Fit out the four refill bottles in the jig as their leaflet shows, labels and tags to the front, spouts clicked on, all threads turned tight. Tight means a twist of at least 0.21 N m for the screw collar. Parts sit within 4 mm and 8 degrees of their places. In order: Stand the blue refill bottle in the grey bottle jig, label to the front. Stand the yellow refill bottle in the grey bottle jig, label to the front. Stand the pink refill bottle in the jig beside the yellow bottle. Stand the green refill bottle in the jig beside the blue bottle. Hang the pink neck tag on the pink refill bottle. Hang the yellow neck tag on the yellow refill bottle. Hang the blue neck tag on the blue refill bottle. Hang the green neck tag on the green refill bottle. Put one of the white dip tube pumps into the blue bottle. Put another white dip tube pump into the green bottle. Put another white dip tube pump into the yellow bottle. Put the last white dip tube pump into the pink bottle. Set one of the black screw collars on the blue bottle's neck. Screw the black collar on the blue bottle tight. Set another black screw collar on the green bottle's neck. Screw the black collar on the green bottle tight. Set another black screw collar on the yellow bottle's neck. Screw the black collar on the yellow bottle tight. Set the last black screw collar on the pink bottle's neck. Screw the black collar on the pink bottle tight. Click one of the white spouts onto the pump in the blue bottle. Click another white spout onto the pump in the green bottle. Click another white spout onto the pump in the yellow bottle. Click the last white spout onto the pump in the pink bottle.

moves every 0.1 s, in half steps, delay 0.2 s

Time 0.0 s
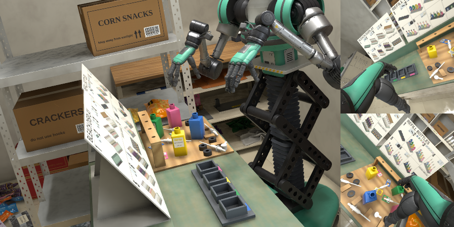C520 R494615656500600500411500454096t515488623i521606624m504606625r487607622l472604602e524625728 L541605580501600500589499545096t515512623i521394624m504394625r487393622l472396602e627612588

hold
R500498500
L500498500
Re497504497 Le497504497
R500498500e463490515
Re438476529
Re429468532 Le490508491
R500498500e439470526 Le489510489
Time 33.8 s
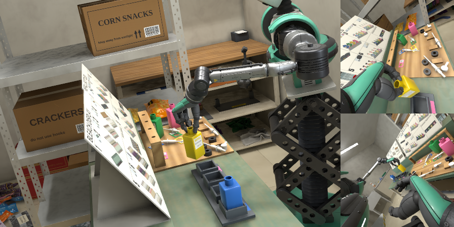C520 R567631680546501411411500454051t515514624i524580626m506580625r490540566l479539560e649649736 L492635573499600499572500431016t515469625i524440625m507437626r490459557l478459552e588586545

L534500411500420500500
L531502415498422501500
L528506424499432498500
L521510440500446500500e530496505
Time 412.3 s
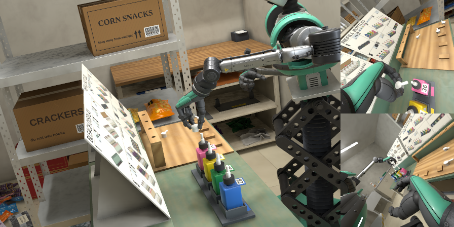C520 R568631666546501411411500454051t515514624i524580626m506580625r490540566l479539560e651647722 L496624555499600500578500437015t516471624i524443626m507439625r490458556l478459551e596572532

L542508367501532497500
L540512368499530498500
L540514372499528498500
L536518389499526498500
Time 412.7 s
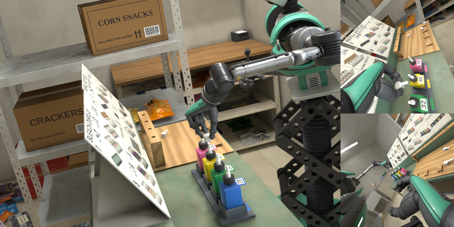C520 R568631666546501411411500454051t515514624i524580626m506580625r490540566l479539560e651647722 L505624525499600501560502420015t516471624i524443626m507439625r490458556l478459551e595575531

L529520411499522498500
L521522438497514497500
L512518465497508497500
L505512485
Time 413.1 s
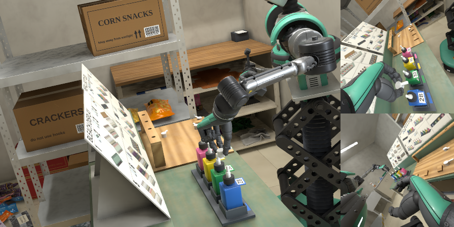C520 R568631666546501411411500454051t515514624i524580626m506580625r490540566l479539560e651647722 L512627506498600502548503412015t516471624i524443626m507439625r490458556l478459551e587579532

L501506497
hold
hold
hold
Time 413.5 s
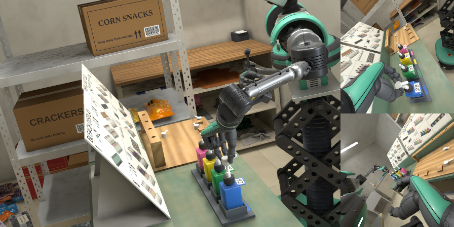C520 R568631666546501411411500454051t515514624i524580626m506580625r490540566l479539560e651647722 L513629502499600501545501411015t516471624i524443626m507439625r490458556l478459551e582581532

L501502502500502500500t501486496m499507497r500499499
L503506503499504503500t501485496i499507498
L503510503499504503500
L503514501499502503500
L499514503
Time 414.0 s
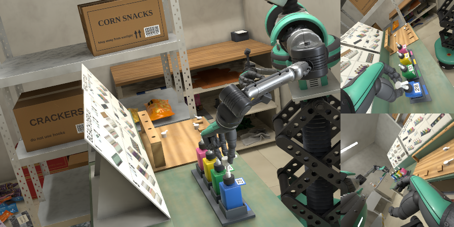C520 R568631666546501411411500454051t515514624i524580626m506580625r490540566l479539560e651647722 L513630502498600500543501410015t515471624i524443626m506439625r490457556l478459551e584581532

L501510502t500486496
L501504502
hold
hold
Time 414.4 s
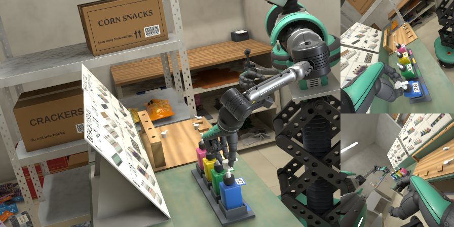C520 R568631666546501411411500454051t515514624i524580626m506580625r490540566l479539560e651647722 L513633502497600500543501409015t515471624i524443626m506439625r490457556l478459551e584581532

L500502500500502500500t502479493i498510496m500511495r500500501l500500501
Lt503474491i497513495m500513494
L500506500t503473490m500514494
L500508500i497513495r500500499
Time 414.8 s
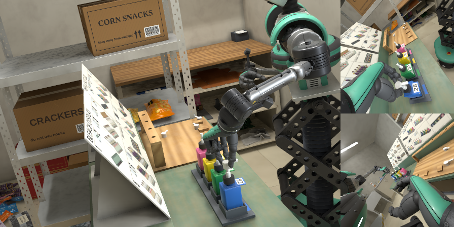C520 R568631666546501411411500454051t515514624i524580626m506580625r490540566l479539560e651647722 L513633503497600500542501409014t515471624i524443626m506439625r490457556l478459551e584581532

L500510500
L500516500
L499522498
L499526498
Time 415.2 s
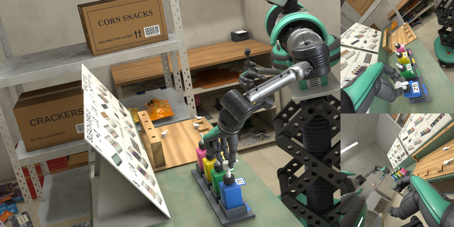C520 R568631666546501411411500454051t515514624i524580626m506580625r490540566l479539560e651647722 L513633503497600500542501409014t515470624i524444625m507439625r490457556l478458551e584581532

L499528498
L499530498i497513494m499513494l500500499
hold
hold
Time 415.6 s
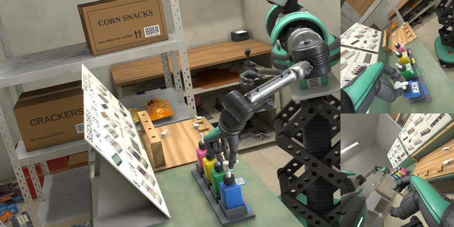C520 R569631667546500411411500454051t515514624i524580626m506580625r490540566l479539560e651647722 L514634503496600500542501409013t514471624i524445625m507439625r490457556l478458551e584581532

L497516497
L499506496
L499498496
L499490498
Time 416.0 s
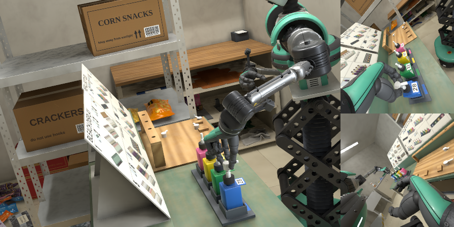C520 R569631667546500411411500454051t515514624i524580626m506580625r490540566l479539560e651647722 L514634503496600499542501409013t514471624i525447624m507440624r490457555l478458551e584581532

L500488500
L500488500
L500492500
hold
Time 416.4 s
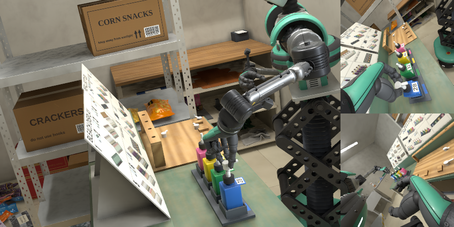C520 R568631666546501411411500454051t515514624i524580626m506580625r490540566l479539560e651647722 L513633502497600500542501409013t515471624i525446624m507439624r490457555l478459550e584581532

hold
hold
L501506502t501486496i498506498m499507497
L501512502t500499500i500501500m500501500
Lt500501500i500499500m500499500
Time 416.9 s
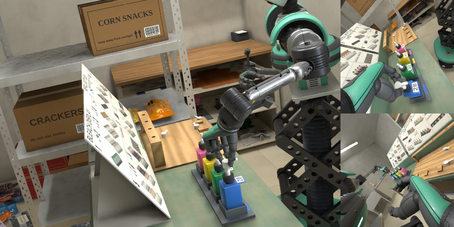C520 R568631666546501411411500454051t515514624i524580626m506580625r490540566l479539560e651647722 L513632502497600500542501409013t515471624i525446624m507439624r490457555l478459550e583581532

Lt500501500i500499500m500498500
Lt500501500i500498500m500498500
Lt500502500i500497500m500497500
L500492500t500507500i500486500m500491500r500500503l501501503
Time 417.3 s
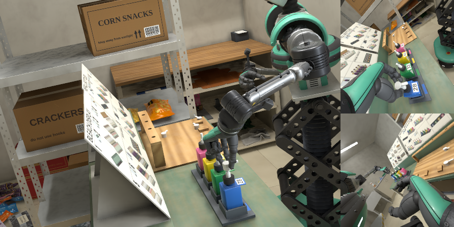C520 R568631666546501411411500454051t515514624i524580626m506580625r490540566l479539560e651647722 L513634502497600500542501409017t515473624i525444625m507437625r490457555l478459550e583581532

L500478500500498500500t500512500i500481500m500486500r500501504
L500458504500494500500t501512500i500481500m500486500r500502507l501502506
L499442513500488500500t501507500i498489500m500492500r500501504l500501503
L496436534500482500500r500500504
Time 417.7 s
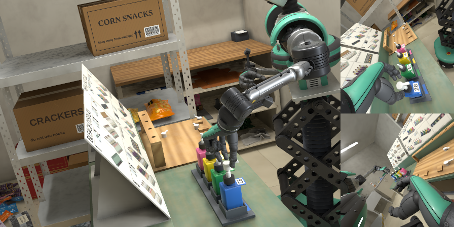C520 R568631666546501411411500454051t515514624i524580626m506580625r490540566l479539560e651647722 L513630503497600500543501410044t515484625i526426625m507424625r490459560l479460554e584580532

L494442561500476500500r500500502l500500502
L491460592500472500500e577470500
L492478615502470499500r500500502
L490492633503470501500l500500502
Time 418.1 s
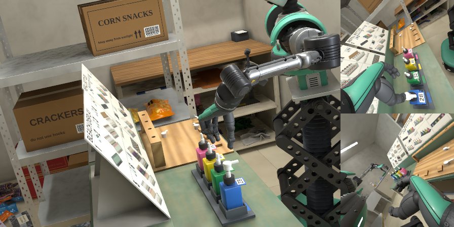C520 R568631666546501411411500454051t515514624i524580626m506580625r490540566l479539560e651647722 L512619511498600499554500416050t515486624i524421625m507421625r490459563l478461557e592576531

L488498638503470501500r500500502
L487502641503470501500r500501501
L487502641503470501500l501500501
L487500641503470501500
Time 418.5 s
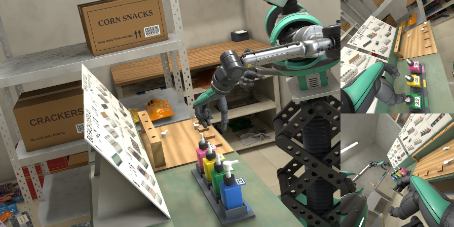C520 R568631666546501411411500454051t515514624i524580626m506580625r490540566l479539560e651648722 L510618537499600498571500429050t515486624i524421625m507421625r490459565l478461559e606570533

L487500641502470499500
L487504641500470500500
L487510641501470502500
L487520636503470501500
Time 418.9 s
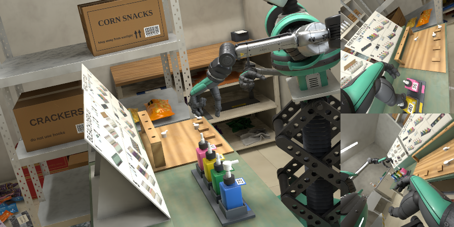C520 R568631666546501411411500454051t515514624i524580626m506580625r490540566l479539560e651648722 L507618564500600498584499446050t515486624i524421625m507421625r490460566l479461560e609564535

L486532633502472499500
L483544625502472499500
L475552617501472502500
L475554606501472504500
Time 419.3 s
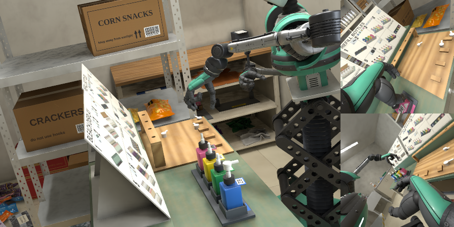C520 R568631666546501411411500454051t515514624i524580626m506580625r490540566l479539560e651648722 L504623591500600497593498464050t515486624i524421625m507421625r490460566l479461560e597561534

L482552602503472503500e382684534
L492554604503474501500e390662565
L498556615498474501500e392642590
L501564622498472501500e400630613
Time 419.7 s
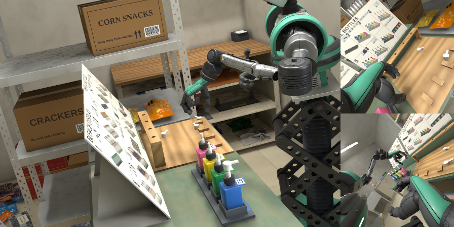C520 R568631666546501411411500454051t515514624i524580626m506580625r490540566l479539560e651647722 L499635615500600499599500485050t515486624i524421625m507421625r490460566l479461560e567599539

L495564624498470501500e413610627
L491566624498470501500e427588636
L489564625498470501500e441568639
L489564620498472501500e456552634
